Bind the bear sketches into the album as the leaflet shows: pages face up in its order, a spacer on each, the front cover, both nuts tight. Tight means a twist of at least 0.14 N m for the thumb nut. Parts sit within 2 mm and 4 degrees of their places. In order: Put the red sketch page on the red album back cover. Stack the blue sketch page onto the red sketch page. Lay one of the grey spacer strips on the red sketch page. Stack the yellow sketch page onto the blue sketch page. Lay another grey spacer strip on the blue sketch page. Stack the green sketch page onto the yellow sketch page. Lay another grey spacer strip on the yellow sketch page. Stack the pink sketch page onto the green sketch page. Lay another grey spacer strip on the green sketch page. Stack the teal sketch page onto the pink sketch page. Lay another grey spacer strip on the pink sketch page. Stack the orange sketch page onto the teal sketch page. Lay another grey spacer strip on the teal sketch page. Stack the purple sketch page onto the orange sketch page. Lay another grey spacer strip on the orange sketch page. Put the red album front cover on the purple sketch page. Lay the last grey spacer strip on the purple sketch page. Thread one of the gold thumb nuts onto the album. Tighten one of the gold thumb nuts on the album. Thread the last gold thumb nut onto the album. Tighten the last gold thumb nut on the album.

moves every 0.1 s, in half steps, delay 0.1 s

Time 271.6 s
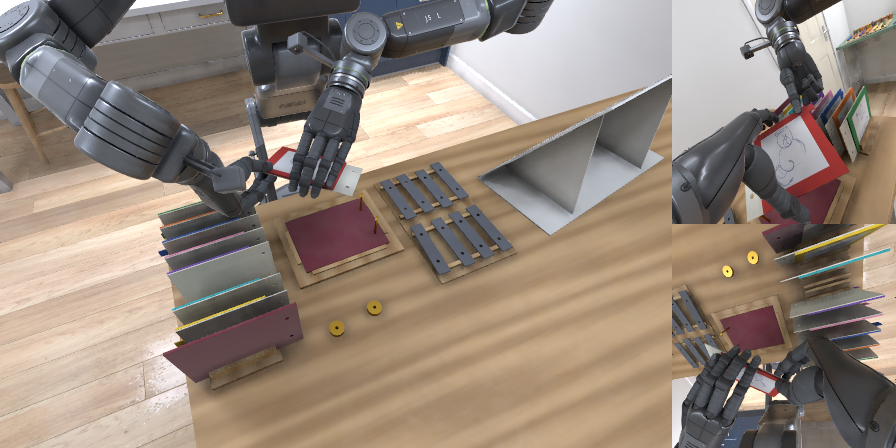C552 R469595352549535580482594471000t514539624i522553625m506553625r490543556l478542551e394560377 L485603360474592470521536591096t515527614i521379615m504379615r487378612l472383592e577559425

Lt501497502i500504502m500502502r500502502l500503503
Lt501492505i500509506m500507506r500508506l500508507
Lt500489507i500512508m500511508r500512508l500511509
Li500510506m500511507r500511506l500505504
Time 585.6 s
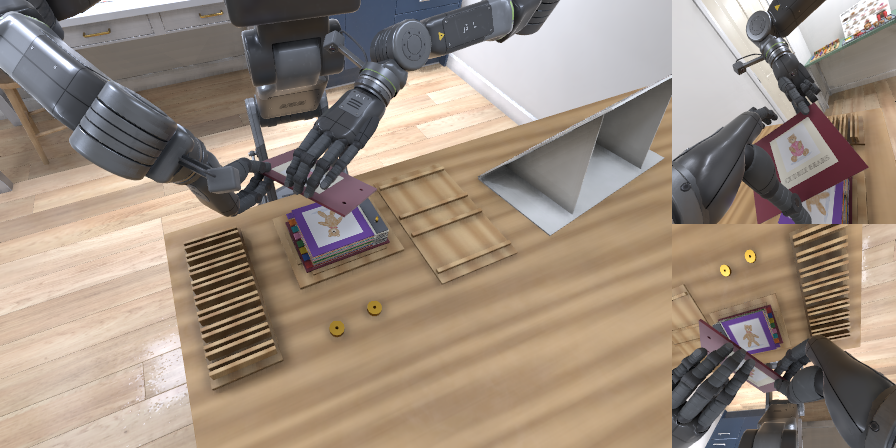C552 R468595352550534580482594471000t515539624i524553624m505552625r490543556l478542551e391546376 L489601355469592475548538579096t515531611i521377612m504375612r488376610l471380590e581563430

L496510500t500497502i500501500m500501501e494510499
Lt500501500i501500500m500501501e500502500
R502498503 Lt500501499m500501500
Lt500497502i500502502m500501501
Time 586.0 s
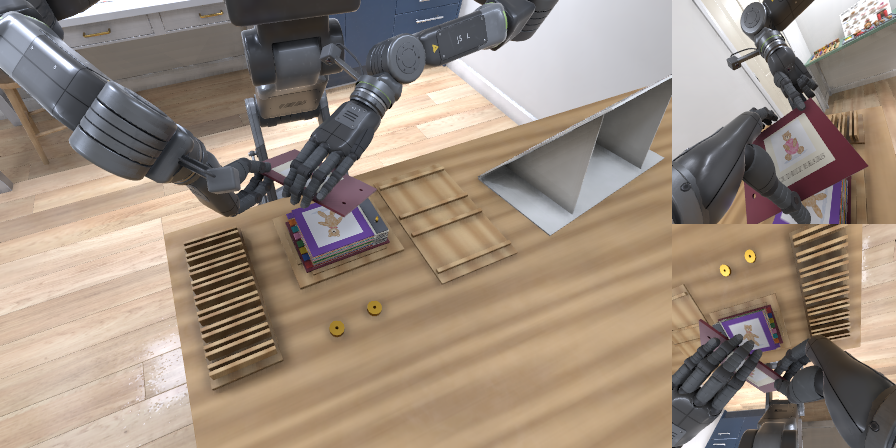C552 R468596352550534580482594471000t515539624i524553624m505552625r490543556l478542551e391546376 L487604355469592475548538579096t515530612i521377613m504377614r488376610l471381590e580565430

Lt500500501i500500501
Lt500500501
Li500499499
hold
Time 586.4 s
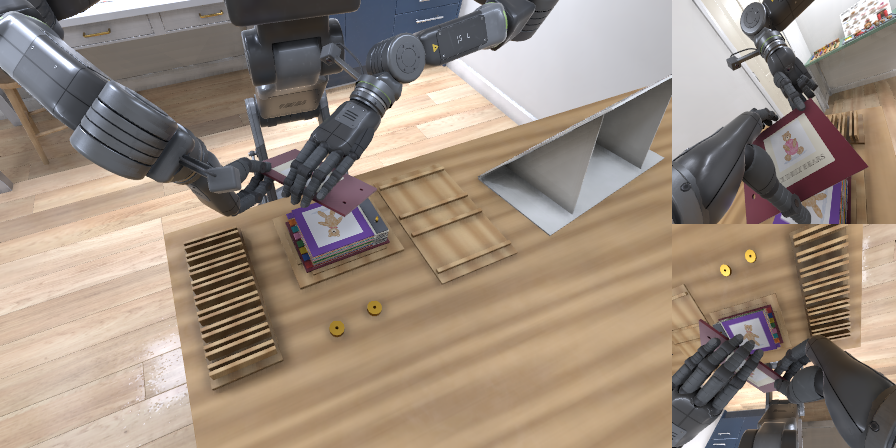C552 R468596352550534580482594471000t515539624i524553624m505552625r490543556l478542551e391546376 L488603355469592475548538579096t515529613i521377613m504377615r488376610l471381590e580564430

Lm500499500
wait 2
Lt500494503i500505504m500506504r500505504l501504504
Ri497488495m501490495 Lt500489507i500511508m500511508r500511508l501509508
Lt500494504i500501500m500501500r500506504l501505504
Lt500494502i500501499m500500498r500503502l500502502
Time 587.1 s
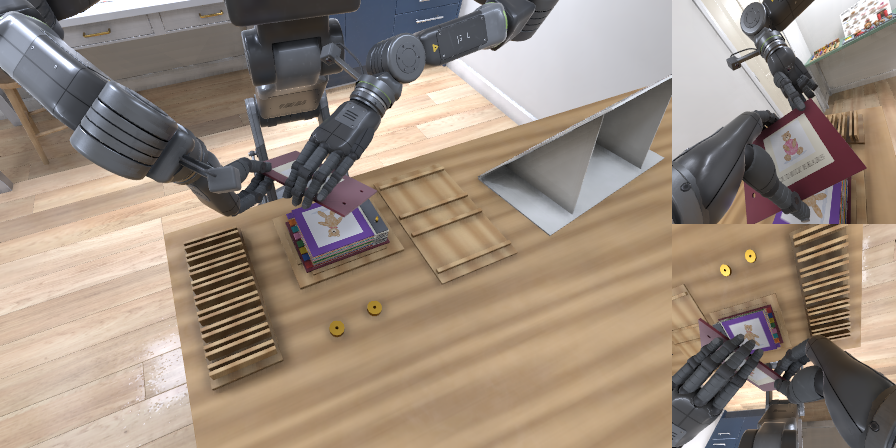C552 R468596352550534580482594471000t516539624i525553625m507552625r490543556l478542551e391546376 L488603355469592475548538579096t515523617i521383617m504383620r488384616l472388596e580564430

Lt501490503i500504500m500500498
Lt501488503i499505502r500502501
Lt501488504i499506503m500504502r500503501l500502502
hold
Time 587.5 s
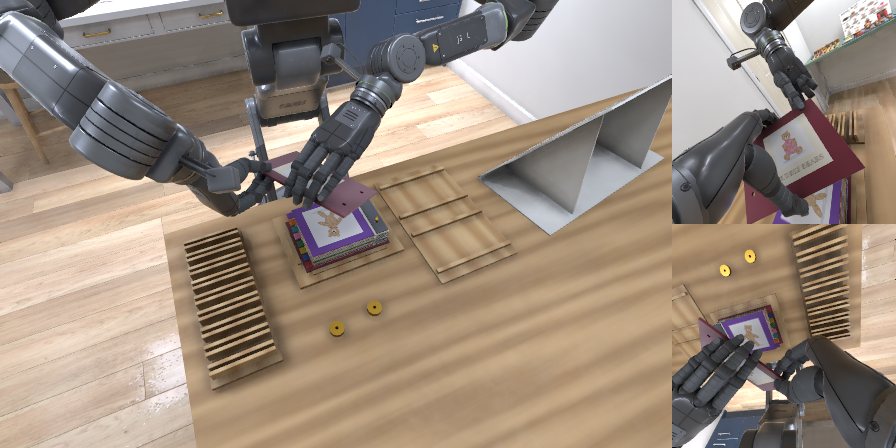C552 R468595352550534580482594471000t516539624i525553625m508552625r490543556l478542551e391546376 L488603355469592475548538579096t515520618i521383616m504384618r487383616l472387596e580564430

Li500507504l500502502
Lt500488504i500507504m500502501
hold
hold
hold
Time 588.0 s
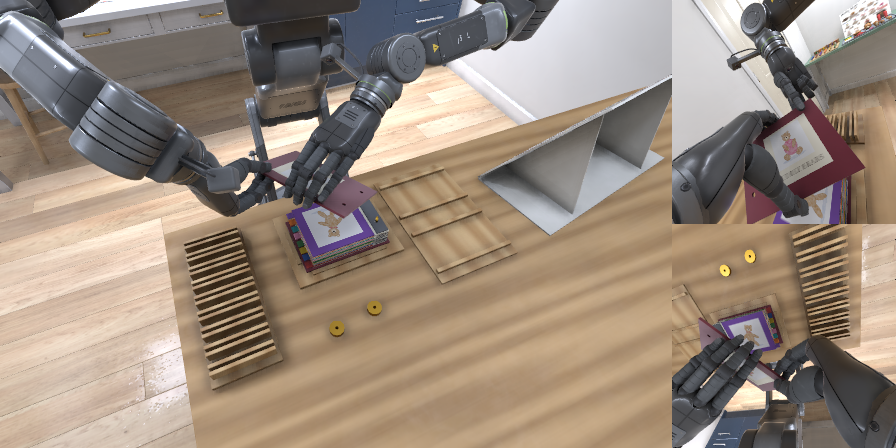C552 R468596352550534580482594471000t516539624i525553625m508552625r490543556l478542551e391546376 L488603355469592474548538579096t514520618i521383617m504385619r487384616l472390599e580564430

Lm500493498
hold
Lt501488504m500493497
Lm500495499
Lm500497500
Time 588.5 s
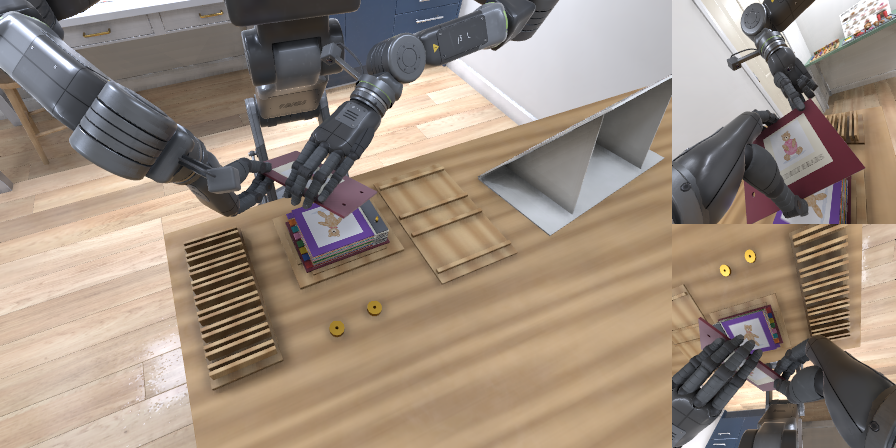C552 R468596352550534580482594471000t516539624i525553625m508552625r490543556l478542551e391546376 L488603355469592474548538579096t514520618i521383617m504377616r487384616l472391599e580564430

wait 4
Lt500494502i500504502r500501500
Lt500500501i500500501r500500501l500499500
Lt499501499i500499499m500499499r500499499l500499499
Lt500501499i500499498m500498498r500498499l500498499
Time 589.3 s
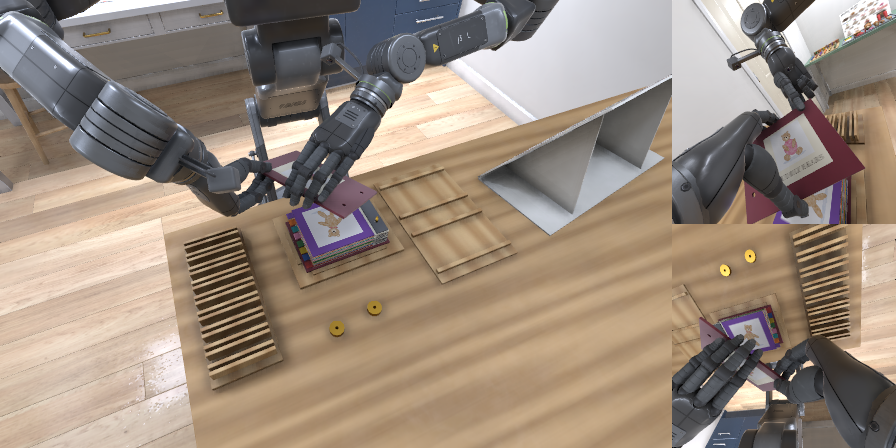C552 R468596352550534580482594471000t516539624i525553625m508552625r490543556l478542551e391546376 L488603355469592474548538579096t514522618i521382617m504375617r487383616l472390598e580564430

L502496503t502501499i500498498m500497498r500497498l500497498
L502494503t502503498i500497498m500497497r500497498l500497498
Rt501525489 L506482506t497509494i500492494m500495494r500493494l500492493
L511470510t499511491i500491493m500496494r500490491l499489489
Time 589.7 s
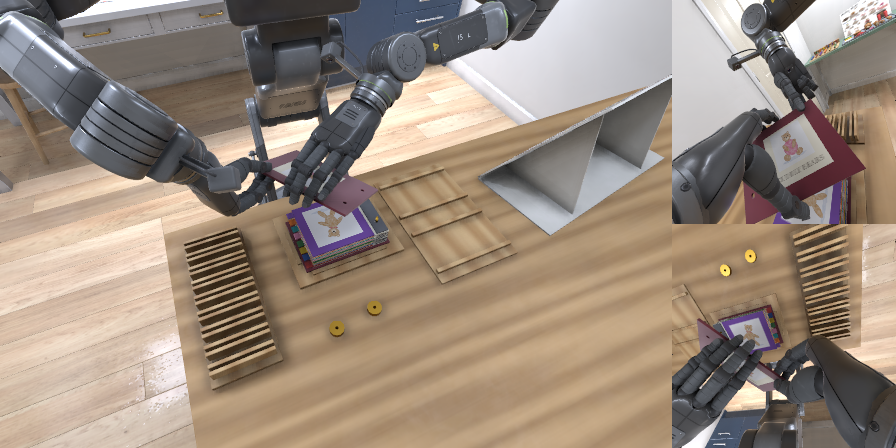C552 R468596352550534580482594471000t516539624i525553625m508552625r490543556l478542551e391546376 L488602355469592475548538579096t514527614i521377613m504371612r487379612l472386595e581564430

L513462513t501508493m500499496
L513460513m500501499l499495495
L513464513t501501499l499497497
L512466511
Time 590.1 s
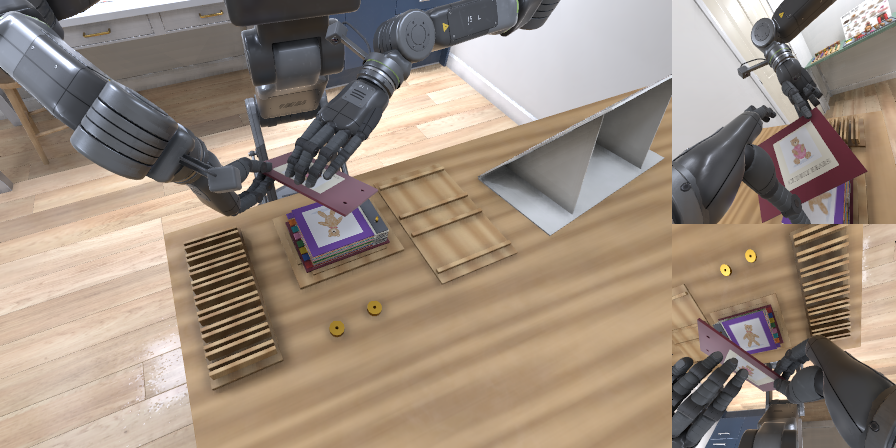C552 R468595353550534580482594471000t516539624i525553625m508552625r490543556l478542551e391546376 L491594358469592474548538579096t515535607i521371608m504370609r487370605l470376585e584559432

L507478507
hold
Lm500501500
hold
L499502503t500498502i500505503m500503502r500502502l501503504
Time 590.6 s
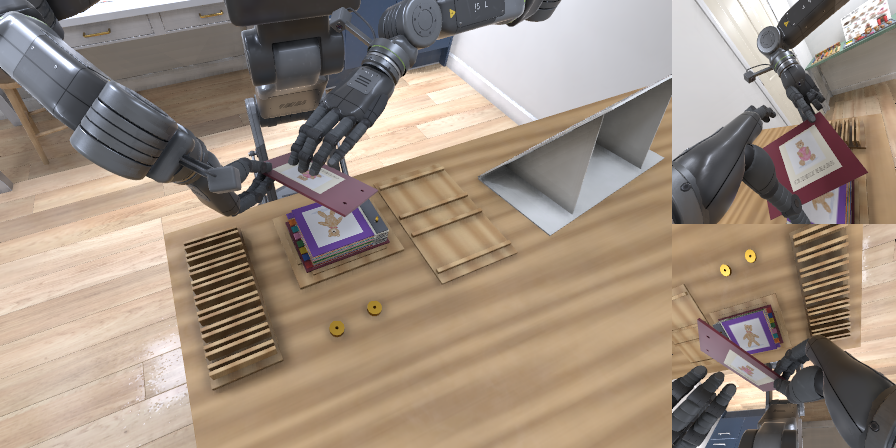C552 R468596352550534580482594471000t516539624i525553625m508552625r490543556l478542551e391546376 L492592358469592475548538579096t515535607i521371608m504371609r487370605l470377585e585557432

L494516499498500501500t500496504i500506505m500504504r500504504
L491532494497498502500t500496504i500505504m500504504r500504504
L489538490498498504500t500497503m500504503r500504503
L487536491498500504500t500499501i500502501m500501500e485526495
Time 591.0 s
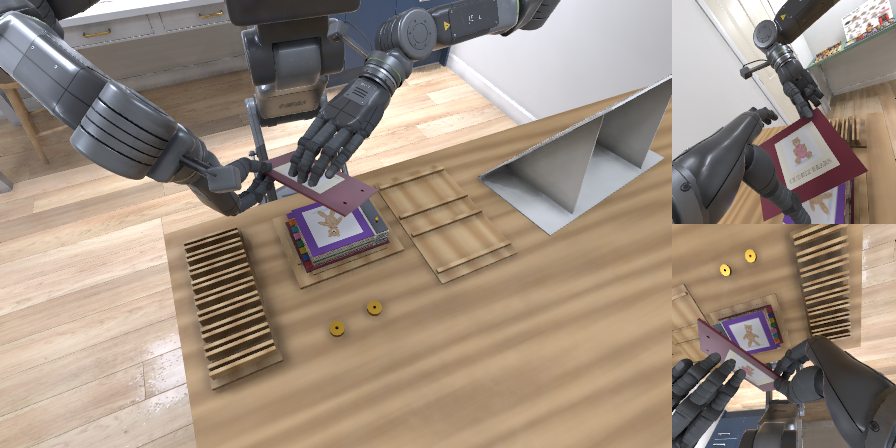C552 R468596352550534580482594471000t516539624i525553625m508552625r490543556l478542551e391546376 L490598357468591473547540579096t515531612i521377613m504375613r487375609l471381590e583563432

L489532493i500501500m500501501
L491528494t500499500i500501501
L493516497t500495503i500504502m500503501
Lt501500500i500499499m500501500
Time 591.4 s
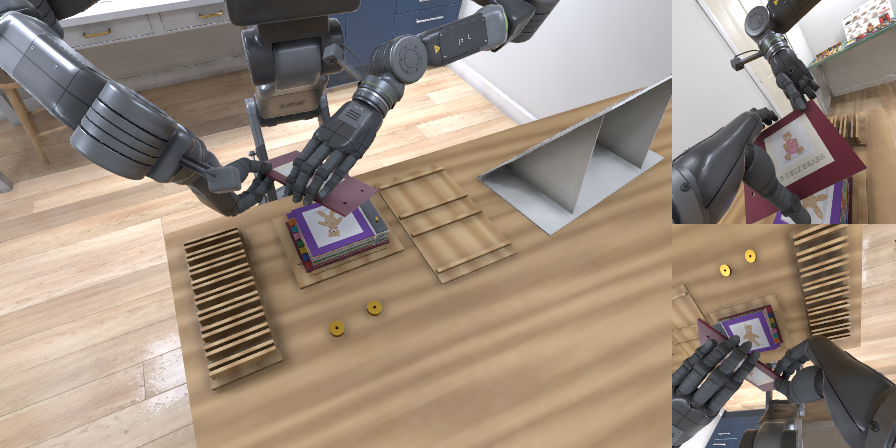C552 R468596352550534580482594471000t516539624i525553625m508552625r490543556l478542551e391546376 L488604355467590473547541579096t515529613i521379614m504377614r487376610l471381590e580566431

Rt502525489i496487494 L501498502t500497502i500501500m500501500
Lt500493504i500502501m500502501
Lt500501499i500499500m500500501r500501501l501503503
Lt500499501i500504504m500505505r500507505l501505505
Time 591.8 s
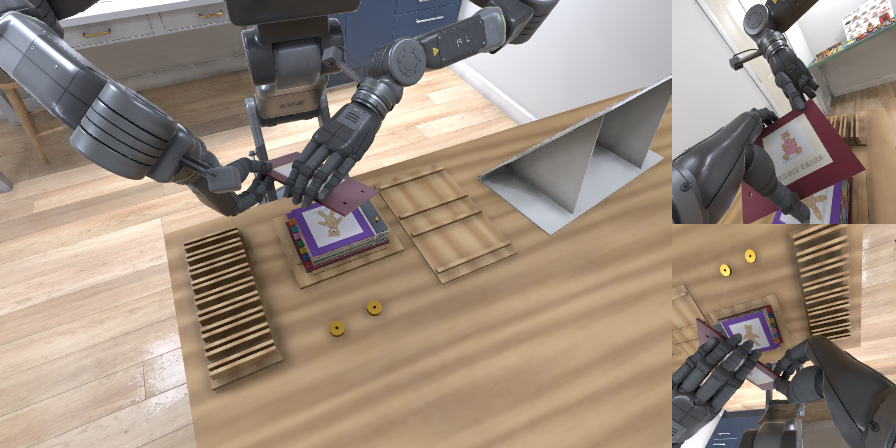C552 R468596352550534580482594471000t517539624i526553624m508552625r490543556l478542551e391546376 L488604355467590473547541579096t515525615i521380614m504379615r487376610l471381591e580566431

Lt500504498i500506506m500507506r500508506
Lt500498501i500500499m500499499r500504503
Lt500492504i500502499m500499498r500501501l500501501
Lt500486506i500504500m500500498
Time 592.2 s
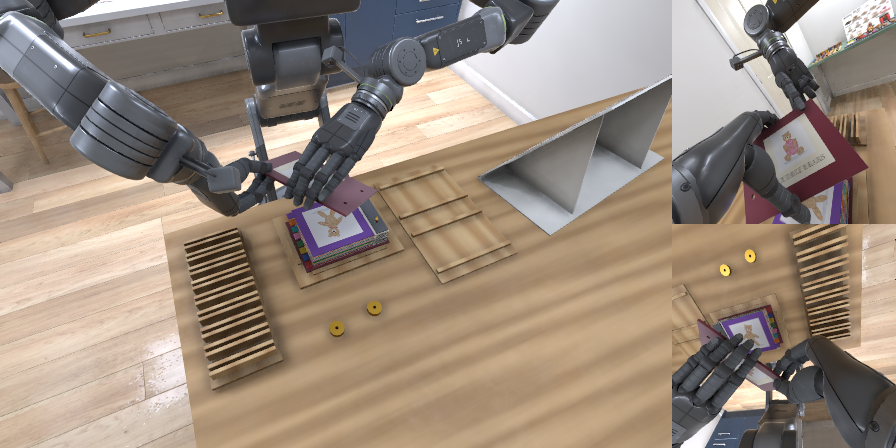C552 R468596352550534580482594471000t517539624i526553624m508552625r490543556l478542551e391546376 L488604355467590473547541579096t515525616i521382616m504381617r487383615l472386595e580566431

Lt501485506i500506503m500504502r500503502l500503502
L502498503t501489504i500506503r500503501
Lt501490504i500507504m500503502
L500498504t500489504i500508504r500503501l500501501
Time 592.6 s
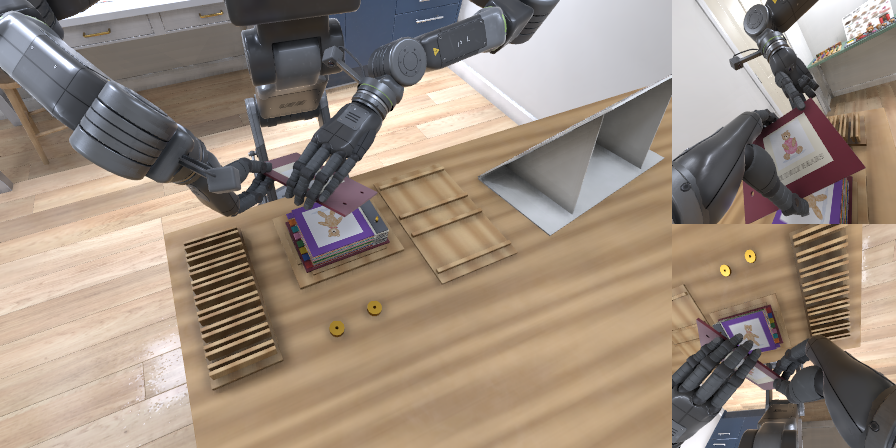C552 R468596352550534580482594471000t517539624i526553625m508552625r490543556l478542551e391546376 L488604355467590473547541578096t515520618i521383616m504384619r487383615l472389597e581566431

Li500509504m500502501
Lt499488504i500510504m500503501l500502502
L501498502
Lm500493498
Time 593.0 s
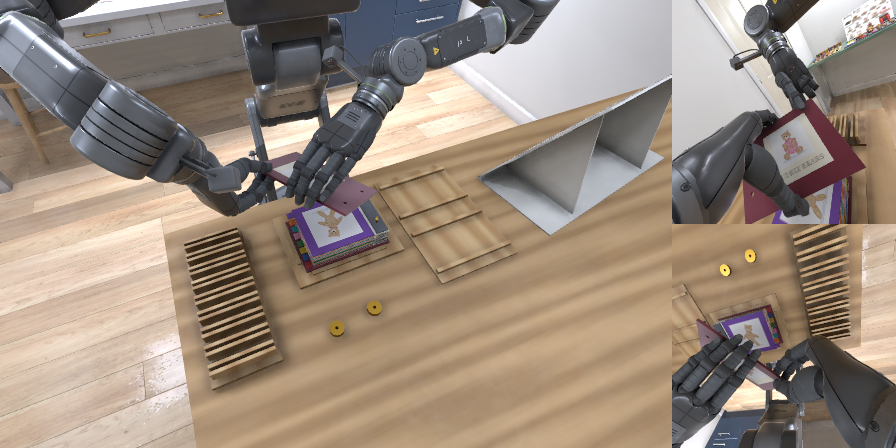C552 R468596352550534580482594471000t517539624i526553625m508552625r490543556l478542551e391546376 L488604355467590473547541579096t515520618i521383617m504386619r487384616l472390599e581567431

hold
Lt500488504m500493497
Li500507504m500495499
hold
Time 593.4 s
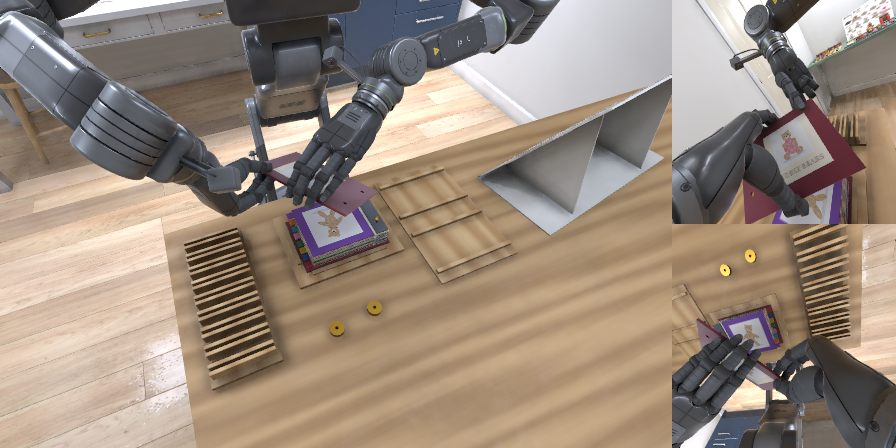C552 R468596352550534580482594471000t517539624i526553625m508552625r490543556l478542551e391546376 L488604355467590473547541579096t515520618i521382617m504376617r487384616l472391599e581566431

hold
Li499509503
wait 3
Rt502520492i496490496m498493497
Rt500507498i498497499m499498499
Rt500499500i500501500m501500500
R497494499t500499500m501501500
